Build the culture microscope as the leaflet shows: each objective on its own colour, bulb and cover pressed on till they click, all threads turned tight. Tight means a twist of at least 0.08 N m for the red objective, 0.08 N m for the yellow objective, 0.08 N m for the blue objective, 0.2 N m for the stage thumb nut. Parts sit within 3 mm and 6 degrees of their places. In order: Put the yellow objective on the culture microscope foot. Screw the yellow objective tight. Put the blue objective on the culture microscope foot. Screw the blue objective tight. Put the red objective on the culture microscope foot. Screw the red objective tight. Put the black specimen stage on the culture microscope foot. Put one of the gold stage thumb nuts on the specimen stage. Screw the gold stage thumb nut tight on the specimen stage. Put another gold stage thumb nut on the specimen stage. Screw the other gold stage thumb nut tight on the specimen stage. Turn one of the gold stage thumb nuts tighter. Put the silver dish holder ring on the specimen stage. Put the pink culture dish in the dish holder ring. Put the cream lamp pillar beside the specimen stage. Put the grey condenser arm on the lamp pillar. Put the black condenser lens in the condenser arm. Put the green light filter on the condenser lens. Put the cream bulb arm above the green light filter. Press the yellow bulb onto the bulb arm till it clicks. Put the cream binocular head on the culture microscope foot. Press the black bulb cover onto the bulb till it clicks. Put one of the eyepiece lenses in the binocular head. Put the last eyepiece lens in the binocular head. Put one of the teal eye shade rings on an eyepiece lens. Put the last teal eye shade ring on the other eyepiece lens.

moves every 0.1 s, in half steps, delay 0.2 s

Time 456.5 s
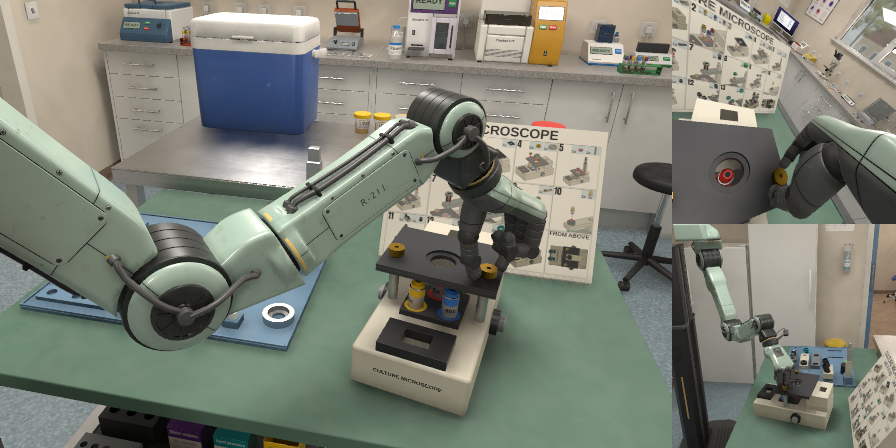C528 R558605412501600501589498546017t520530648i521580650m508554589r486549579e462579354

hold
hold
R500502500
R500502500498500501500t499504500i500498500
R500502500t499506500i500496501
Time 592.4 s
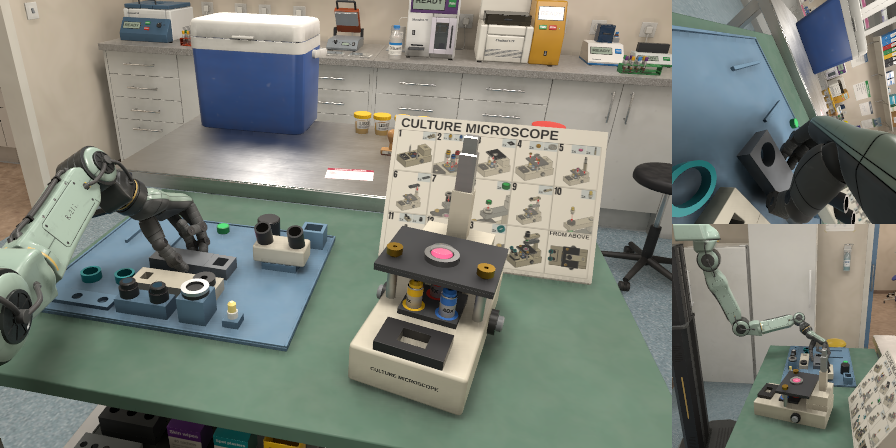C528 R431639469547588491520499598044t519522648i530585650m508585650r487548573e406593358

hold
Rr500501497
hold
hold
R501486497r500502499
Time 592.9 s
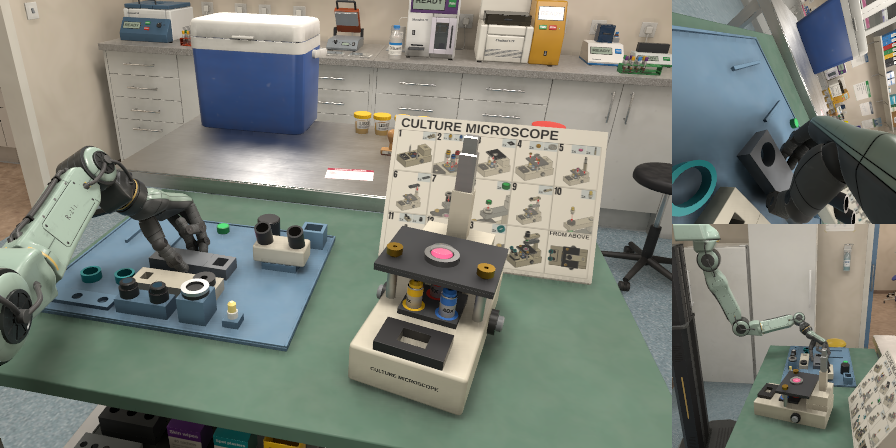C528 R431639469547588491520499598044t519522648i530585650m508585650r487550569e406593358

R501464497
R503434501
R504414500500498500500
R511400499500496500500
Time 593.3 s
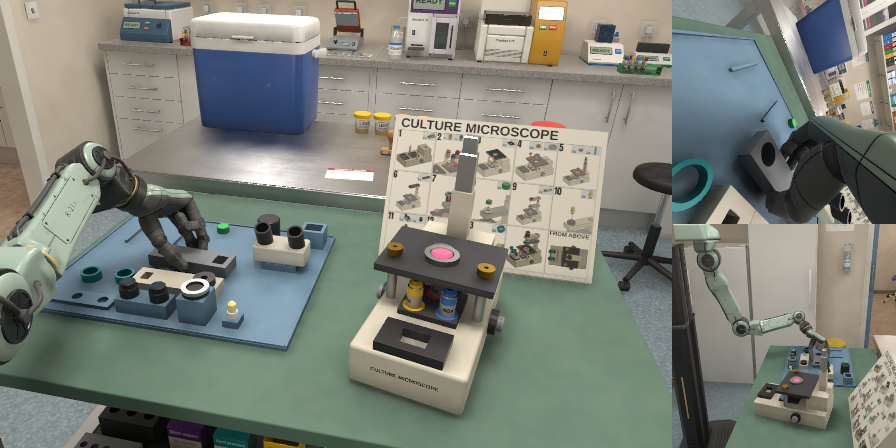C528 R431636469547588490520500598044t520522649i530585650m508584650r487552567e406593358

R520394499500496500500
R529394498499492498500
R535400497497490499500
R546402496500488500500
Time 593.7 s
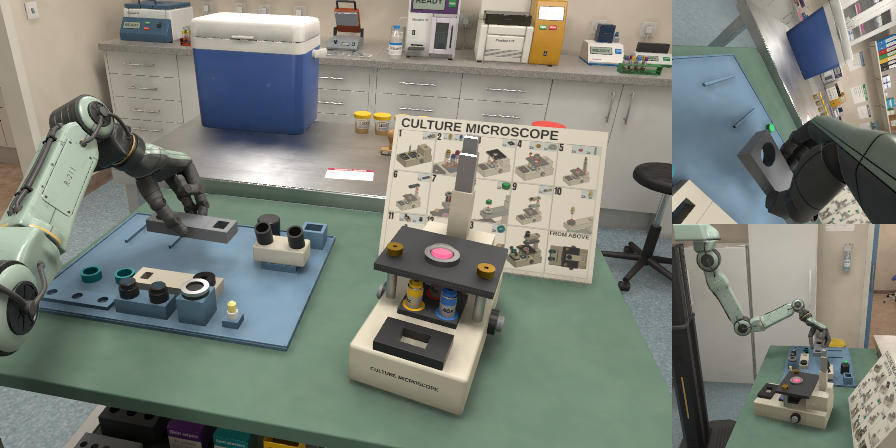C528 R433615468547588492518499598044t520522649i530585650m508584650r487552567e407592361

R554408496500484500500
R565414495499482498500
R573422493499480498500
R580430494500476500500
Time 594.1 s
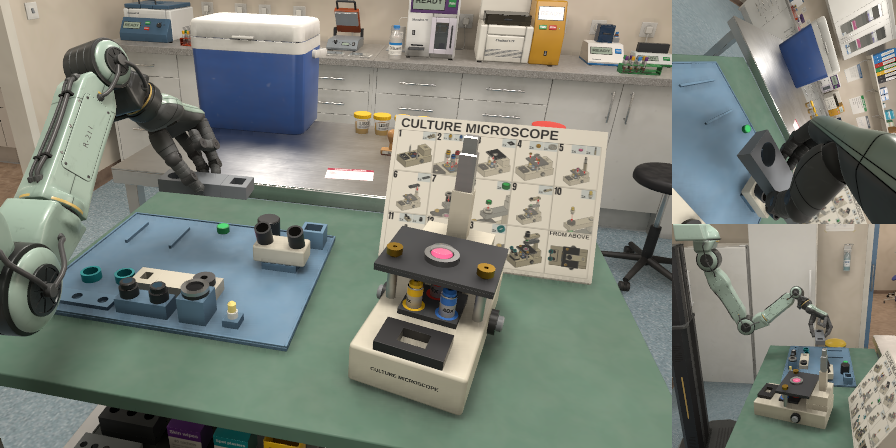C528 R443594468548588497508499600044t520522649i530585650m508584650r487552567e412589367

R587438493500474500500
R593448492500474500500
R596454490500472500500
R599460486500470500500
